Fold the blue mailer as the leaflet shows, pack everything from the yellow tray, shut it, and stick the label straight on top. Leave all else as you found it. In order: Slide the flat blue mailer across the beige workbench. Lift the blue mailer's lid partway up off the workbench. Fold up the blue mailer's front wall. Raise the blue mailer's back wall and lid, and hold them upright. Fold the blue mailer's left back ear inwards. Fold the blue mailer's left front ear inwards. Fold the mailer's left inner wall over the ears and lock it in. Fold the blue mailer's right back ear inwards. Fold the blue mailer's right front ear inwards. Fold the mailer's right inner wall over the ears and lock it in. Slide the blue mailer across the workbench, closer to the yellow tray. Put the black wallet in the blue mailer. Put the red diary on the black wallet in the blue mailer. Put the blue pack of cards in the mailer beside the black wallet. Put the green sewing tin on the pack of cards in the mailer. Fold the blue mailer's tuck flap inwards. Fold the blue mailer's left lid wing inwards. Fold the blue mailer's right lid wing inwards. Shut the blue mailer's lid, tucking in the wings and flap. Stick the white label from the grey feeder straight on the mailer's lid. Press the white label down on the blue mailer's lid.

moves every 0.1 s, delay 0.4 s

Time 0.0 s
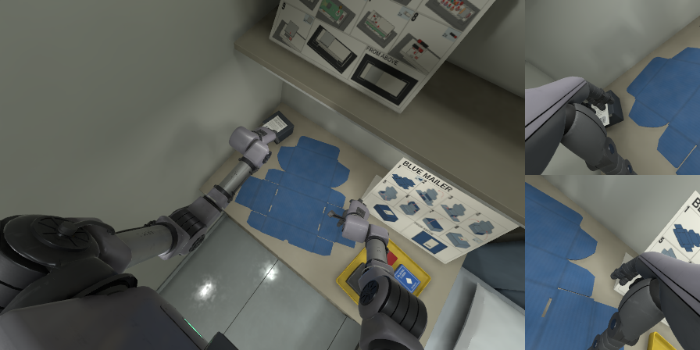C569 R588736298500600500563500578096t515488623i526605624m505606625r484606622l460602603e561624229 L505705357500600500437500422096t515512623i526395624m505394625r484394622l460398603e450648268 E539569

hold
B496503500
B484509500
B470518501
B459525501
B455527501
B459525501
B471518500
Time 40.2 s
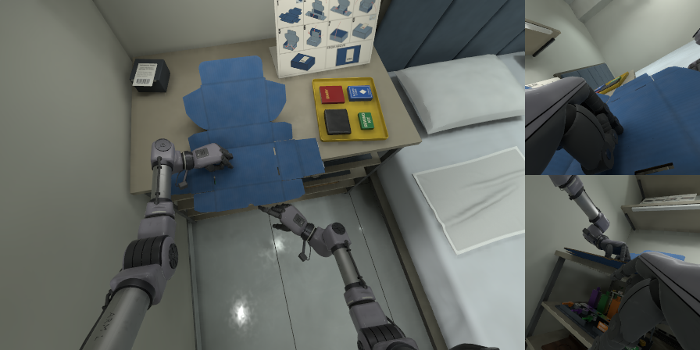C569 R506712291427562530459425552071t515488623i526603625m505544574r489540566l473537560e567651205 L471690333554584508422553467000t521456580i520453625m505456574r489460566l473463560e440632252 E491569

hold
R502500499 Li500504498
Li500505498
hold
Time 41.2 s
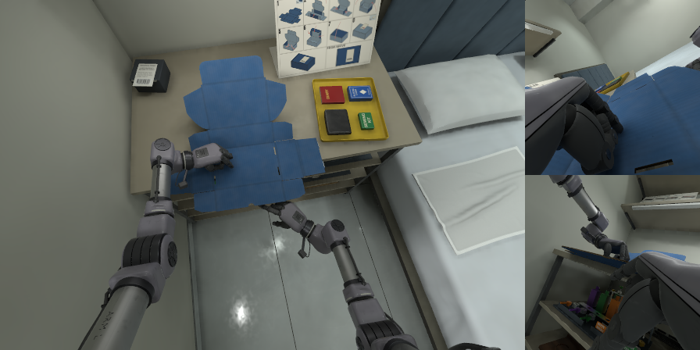C569 R506712293428562530458426552071t515488623i526603625m505544574r489540566l473537560e567651206 L470691333554584508422554467000t521456580i521450625m505456574r489460566l473463560e440631252 E491569

R500462501498502497500 Li500505498
R500457506498502496500
R498455516496502494500 Li499506498
R496459525494502492500i500506498 Li499507497
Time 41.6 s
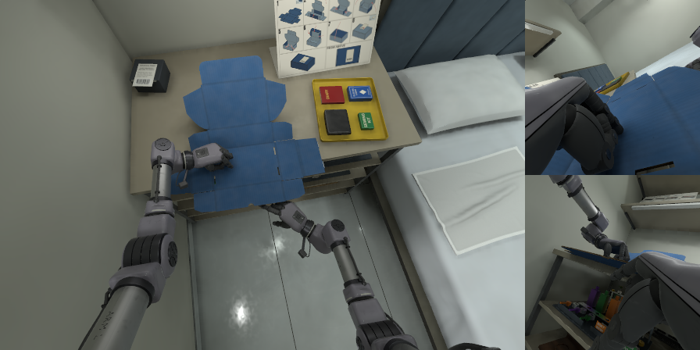C569 R506710293428562530458426552071t515488623i526603625m505544574r489540566l473537560e567651205 L471691333554584508422554467000t521456580i520452625m505456574r489460566l473463560e440631252 E491569

R495466532491502490500
R495475536489501489500i501509497
R496485535487499489500i501510496 Li500506498
R497493531486497490500i501511496
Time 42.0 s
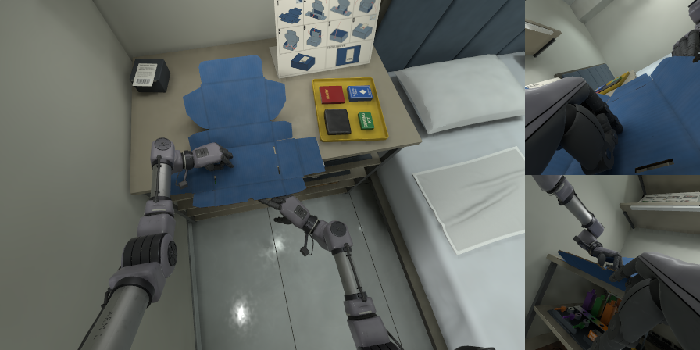C569 R507695295432568529455430556069t515488623i525600626m505544574r489540566l473537560e563650195 L471690333554584509423554467000t521456580i521451625m505456574r489460566l473463560e440631252 E491569

R498498526487497491500i501511496
R498501522489497492500 Li500505498
R499502509495499496500i501510496 Li500505498
R500500493503501502500
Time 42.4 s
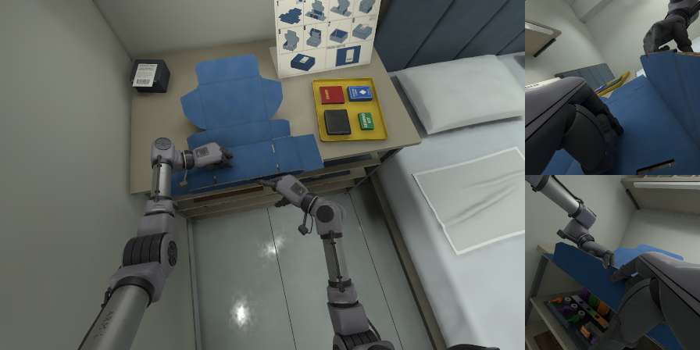C569 R506685308443580519446446565070t515488623i525601626m505544574r489540566l473537560e552651204 L471690334554584509422554467000t521456580i520454624m505456574r489460566l473463560e440631252 E491569

R501502479509503506500i500504498
R501502475511503508500i500502499
R501506472512503509500i500501500
R503510470511503509500i500501500
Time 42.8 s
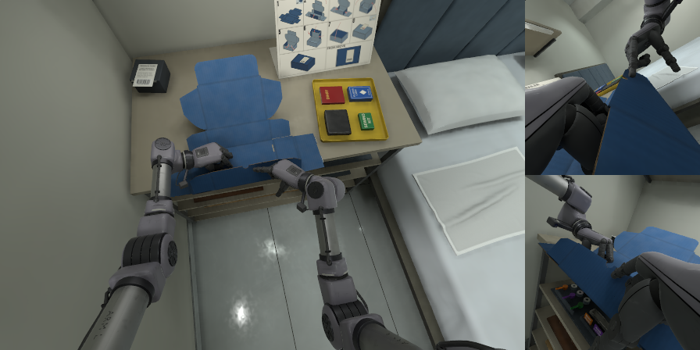C569 R505684316450587505439461569073t515488623i526608623m505544574r489540566l473537560e548651217 L470691334554584509422554467000t521456580i520453624m505456574r489460566l473463560e440631252 E491569

R504513471509502508500
R504515473507500507500i500499500
R502512481504499504500i500497501
Ri500497501
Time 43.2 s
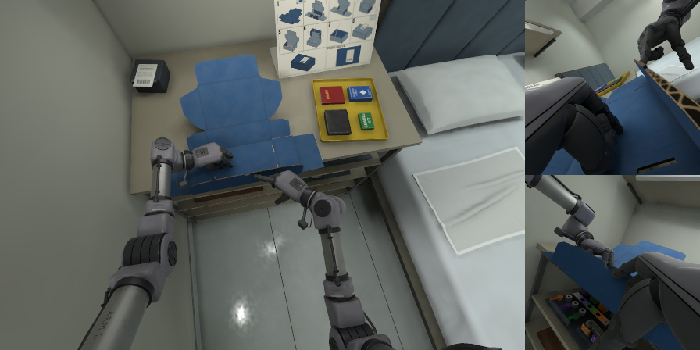C569 R505685307442579520447445565073t515488623i526608623m505544574r489540566l473537560e552651204 L470690334554584509422554467000t521456580i520453625m505456574r489460566l473463560e440631252 E491569

hold
hold
hold
hold
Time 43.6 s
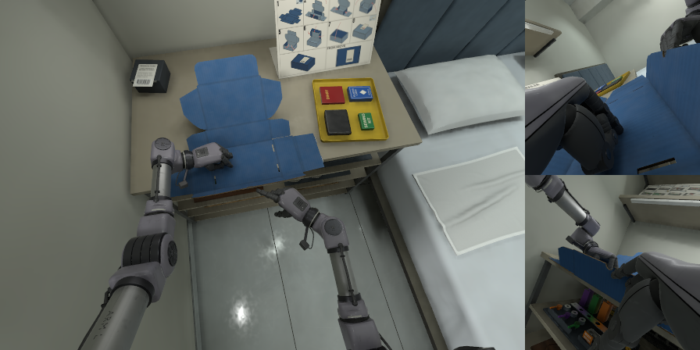C569 R506689298436571528453434559072t515488623i526605625m505544574r489540566l473537560e559650194 L470690334554584509422554467000t521456580i520453625m505456574r489460566l473463560e440631252 E491569

R501501498
R501501497
hold
hold
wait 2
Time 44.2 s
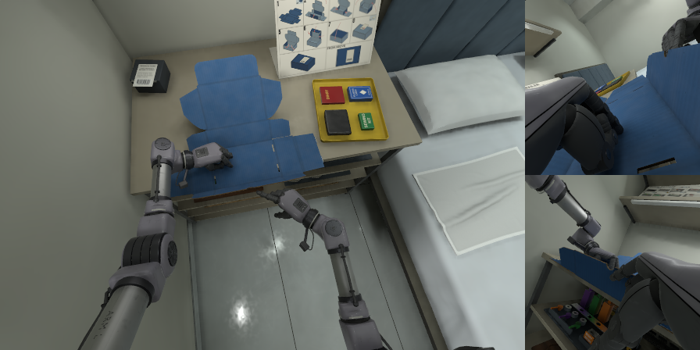C569 R506690297436571528453434559070t515488623i526602626m505544574r489540566l473537560e559650194 L470690334554584509422554467000t521456580i520453625m505456574r489460566l473463560e440631252 E491569

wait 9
B500499501
L501508495499501500500 B501497504
L502508495 B501493508
L502507495499502501500 B501490512
L503507496499503501500i499507497 B501487514
L503507496499504501500 B502486515
L503507495499503501500 B502486515
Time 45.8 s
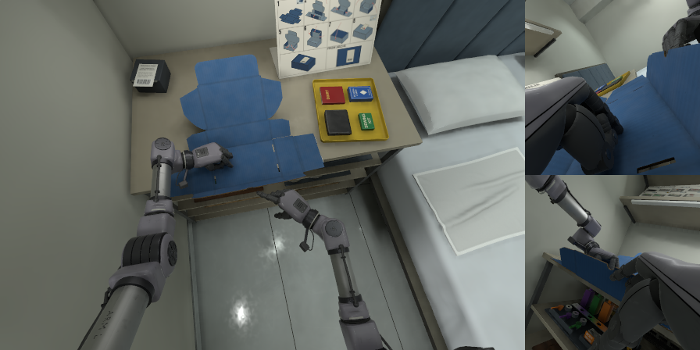C569 R506690297436571528453434559070t515488623i526602626m505544574r489540566l473537560e559650194 L470690334554584509422554467000t521456580i520452625m505456574r489460566l473463560e440631253 E491569

L502508495499502501500i499507497 B502488514
L502508495499502500500i499508497 B501491511
B501495507
Li499507497
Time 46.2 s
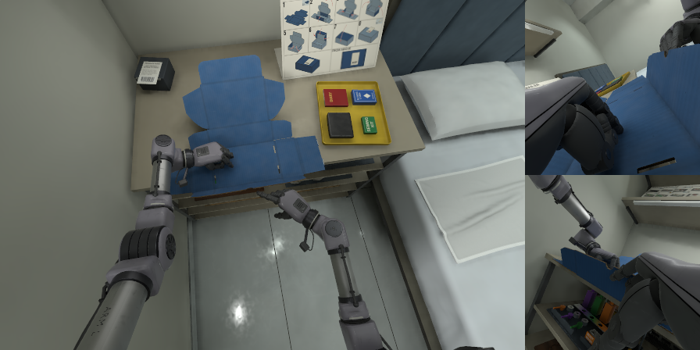C569 R506690297436571528453434559070t515488623i526602626m505544574r489540566l473537560e559650194 L471690334555584507421554470000t521456580i520453625m505456574r489460566l473463560e440628256 E491569

hold
hold
hold
L500501499500500500500
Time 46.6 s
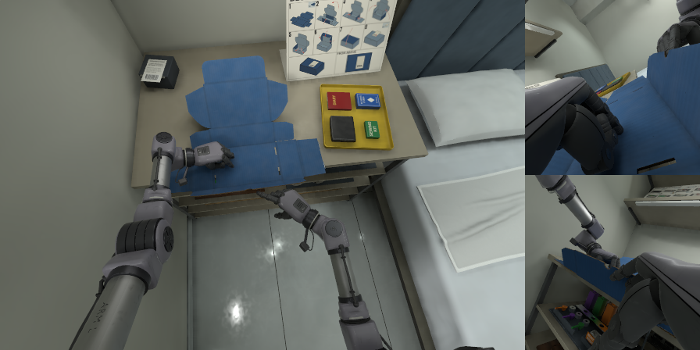C569 R506690297436571528453434559070t515488623i526602626m505544574r489540566l473537560e559650194 L472690334555583505421554472000t521456580i520453624m505456574r489460566l473463560e439624259 E491569

hold
R509493499498500499500 L500501498
R524481500494500497500 Li500506498
R538472501490500496500
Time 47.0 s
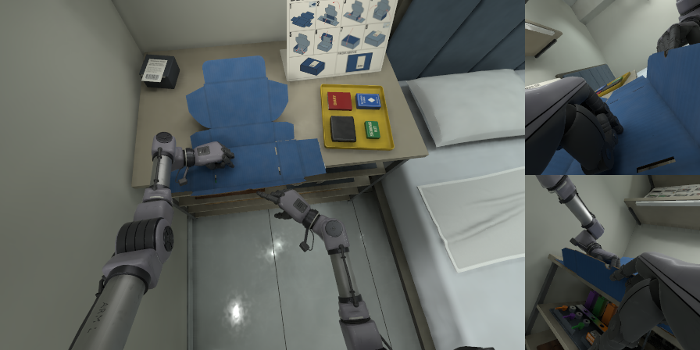C569 R506690297436571528453434559070t515488623i526602626m505544574r489540566l473537560e559650194 L472690334555583505421554472000t521456580i520452625m505456574r489460566l473463560e439624259 E491569

R545467503488500495500 Li500503499
R543469510486501495500 Li500504498
R539474520484504497500
R533480532483507498500 Li500502499
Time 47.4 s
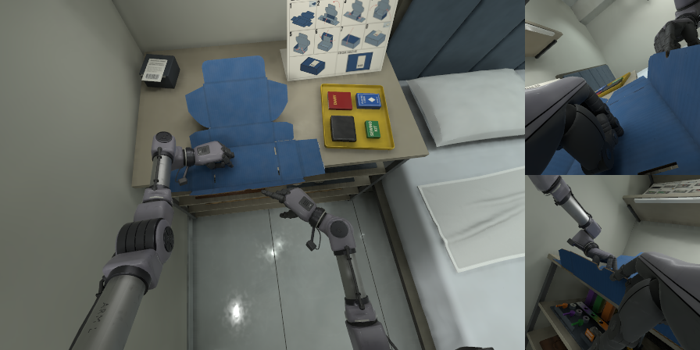C569 R513685297438574524451439562070t515488623i526602626m505544574r489540566l473537560e563650193 L472690334555583505421554473000t521456580i520456623m505456574r489460566l473463560e439625259 E491569

R527486538483509499500
R523490540483510499500
R522491540483510500500 Li500501500
R521491541483510500500 Li500501500
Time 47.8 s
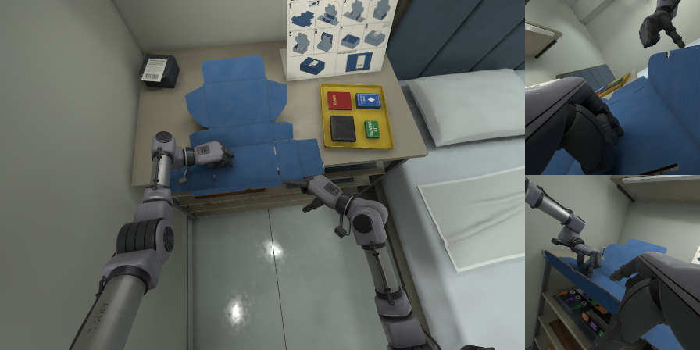C569 R530673302442581510450456575070t515488623i526602626m505544574r489540566l473537560e581648198 L472690334555583505421555473000t521456580i520457623m505456574r489460566l473463560e439625259 E491569

R518493541484511501500 Li500499500
R511497542485512502500
R503501543487513504500 Li500498501
R496504545488514506500 Li500501500
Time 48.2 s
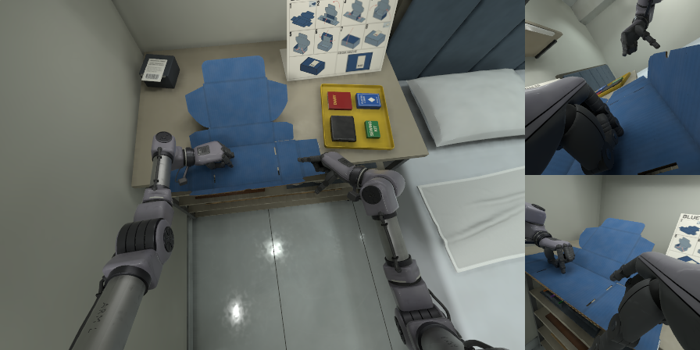C569 R540669318443582497461476589070t515488623i526602626m505544574r489540566l473537560e589647216 L472690334555583505421554473000t521456580i520456623m505456574r489460566l473463560e439625259 E491569

R490507544489514507500 Li500501500
R487509545490515507500 Li500498501
R485510545491516507500
R483514542492514506500
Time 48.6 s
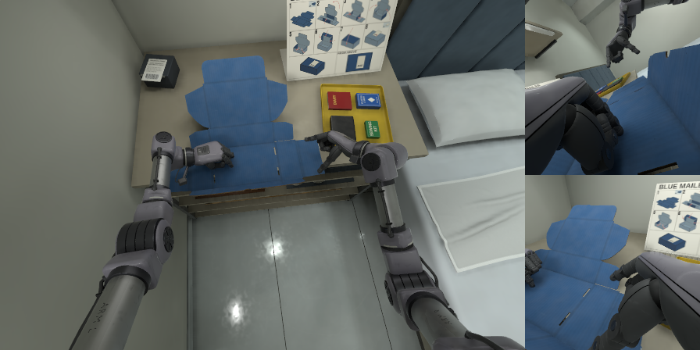C569 R543668335438578490478494597070t515488623i526602626m505544574r489540566l473537560e585646234 L472690334555583505421554473000t521456580i520455624m505456574r489460566l473463560e439625259 E491569

R478519540494511505500 Li500497501
R472521529496507503500
R465520513
R463517498500502500500
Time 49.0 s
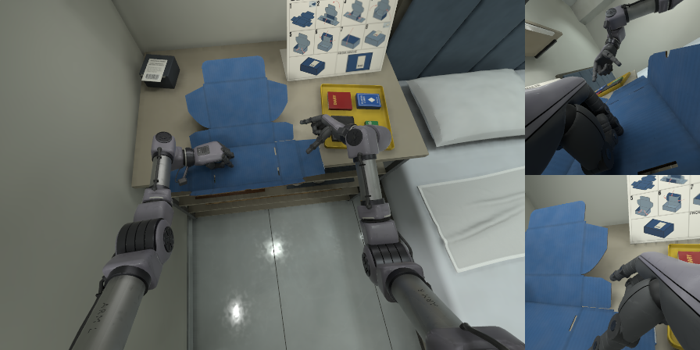C569 R538671354429570493498508600070t515488623i526602626m505544574r489540566l473537560e574643249 L471690334555583505421554473000t521456580i520454624m505456574r489460566l473463560e439625259 E491569

R464512492 Li500497501
R468508490
R472506491
R479505492
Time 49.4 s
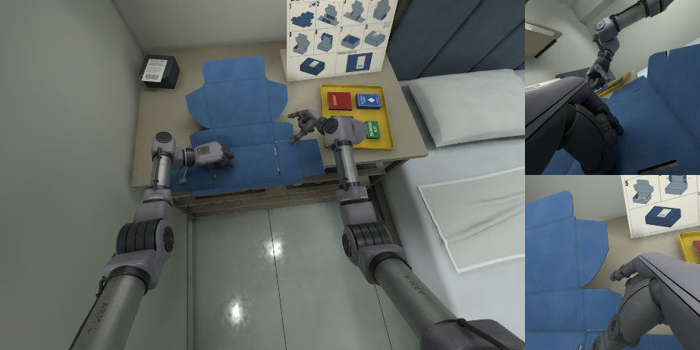C569 R528678364425566495506513599070t515488623i526602626m505544574r489540566l473537560e561639260 L472690334555583505421554473000t521456580i520454624m505456574r489460566l473463560e439625259 E491569

Ri500502499
hold
hold
R500502496506499501500
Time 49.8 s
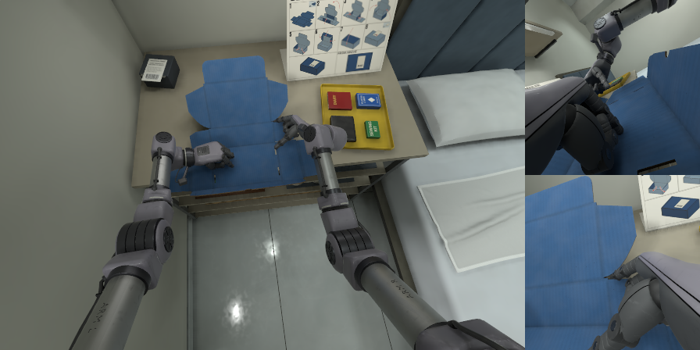C569 R515681361425566496507513599071t515488623i526603625m505544574r489540566l473537560e551640257 L471690334555583505421554473000t521456580i520453624m505456574r489460566l473463560e439625259 E491569

R500503494512499502500
R500504492516499502500 Li500497501
R500503491518499502500i500502499
R501503490519498503500
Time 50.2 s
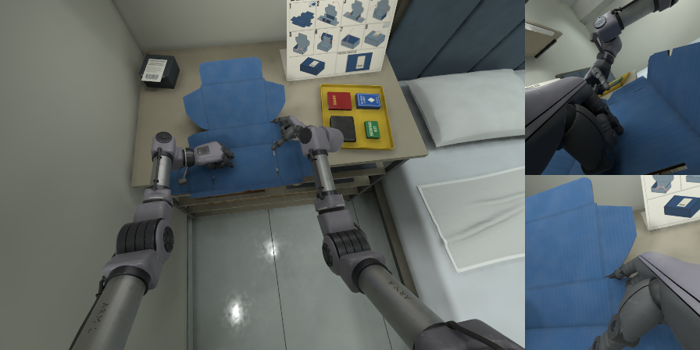C569 R512682360425566497507513599071t515488623i526604625m505544574r489540566l473537560e549640256 L472690334555583505421554473000t521456580i520453624m505456574r489460566l473463560e439625259 E491569

R502503490518498503500
R503503491518497503500
R503503491518497503500
R503503492517497502500i500502499
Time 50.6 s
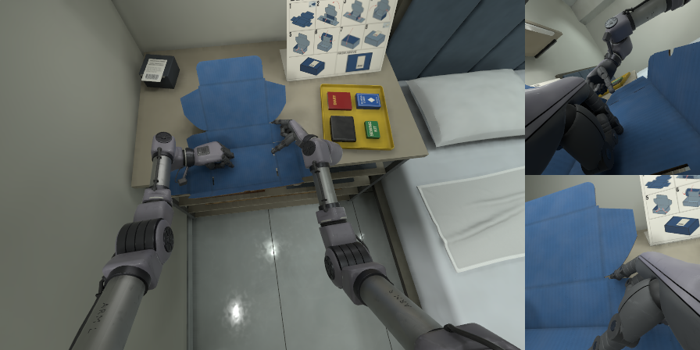C569 R512682358423563512506489599071t515488623i526604625m505544574r489540566l473537560e551644249 L472690334555583505421554473000t521456580i520453625m505456574r489460566l473463560e439625259 E491569

R503503493514497502500
R502503495509498501500
hold
R500501499
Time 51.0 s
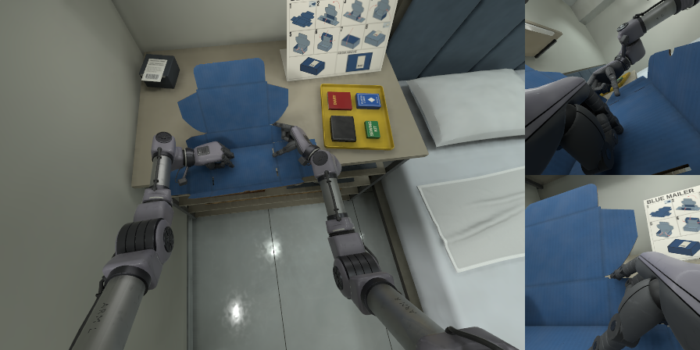C569 R513682355421556524504465593071t515488623i526604625m505544574r489540566l473537560e556647243 L472690334555583505421554473000t521456580i520452625m505456574r489460566l473463560e439625259 E491569

Li500499500
hold
hold
Li500497501
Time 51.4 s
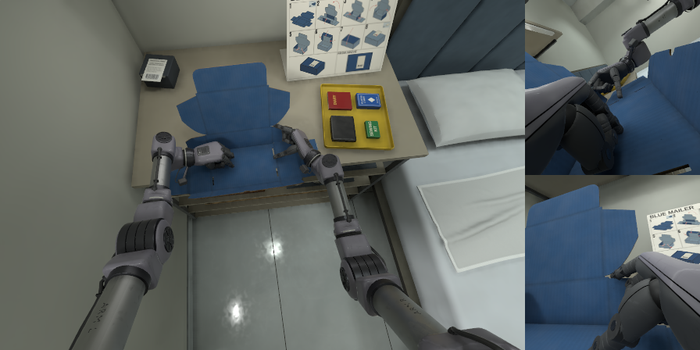C569 R513683354419552529502455589072t515488623i526605625m505544574r489540566l473537560e560647242 L472690334555583505421554473000t521456580i520452625m505456574r489460566l473463560e439625259 E491569

Li500497501
Ri500502499 Li500496501
hold
Ri500503498
Li500496501
Li500495502
Ri500503498
R498501495502499500500i500504498
R497501491505499501500 Li500497501
R496501487506498501500 Li500499500
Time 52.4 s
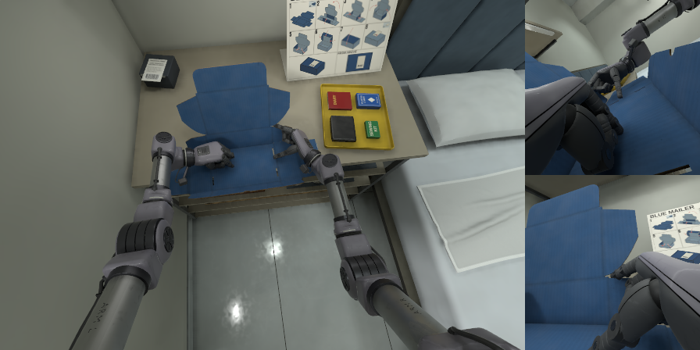C569 R513683354419552528502455589072t515488623i526605624m505544574r489540566l473537560e561647242 L472690334555583505421554473000t521456580i520453624m505456574r489460566l473463560e439625259 E491569

R496501487507498501500
R496502489508498501500t498496499i500504498
R498503493509499501500t497494498i500505497 Li500499500
Li500499500
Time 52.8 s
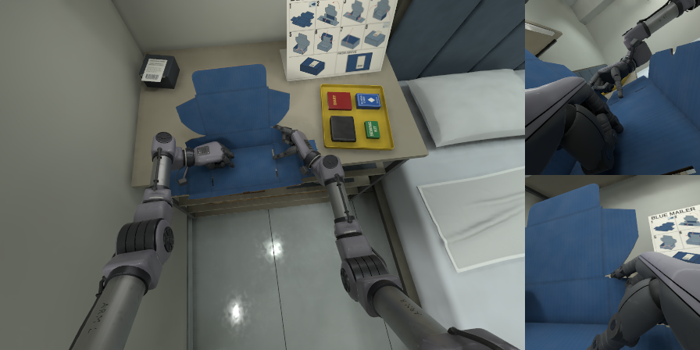C569 R513683353419551529502453588070t516489624i526605624m505544574r489540566l473537560e561648241 L472690334555583505421554472000t521456580i521450625m505456574r489460566l473463560e439625259 E491569

R499503497504500500500t494491497i501507497 Li500501500
Rt492489496 Li500500501
Rt491488495i501508496 Li500501500
R498503498t490487494 Li500501500
